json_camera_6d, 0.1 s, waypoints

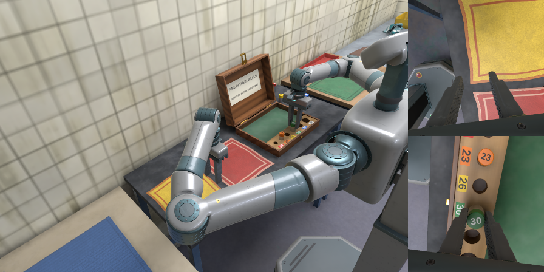R 450 -57 1430, 8 79 61, -66 -41 62, 29. L 34 150 1068, 9 79 61, -67 -41 62, 46. Base. Camera 933, -8 -79 -61
{"right": {"position": [0.450, -0.057, 1.430], "rotation": [-0.743, 0.452, -0.493, -0.664, -0.410, 0.625], "gripper": 0.029}, "left": {"position": [0.034, 0.150, 1.068], "rotation": [-0.741, 0.460, -0.490, -0.666, -0.409, 0.623], "gripper": 0.046}, "base": [0.000, 0.000, 0.000]}

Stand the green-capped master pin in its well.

{"right": {"position": [0.450, -0.057, 1.430], "rotation": [-0.743, 0.452, -0.493, -0.665, -0.413, 0.623], "gripper": 0.052}, "left": {"position": [0.034, 0.150, 1.068], "rotation": [-0.741, 0.460, -0.490, -0.666, -0.409, 0.623], "gripper": 0.047}, "base": [0.000, 0.000, 0.000]}
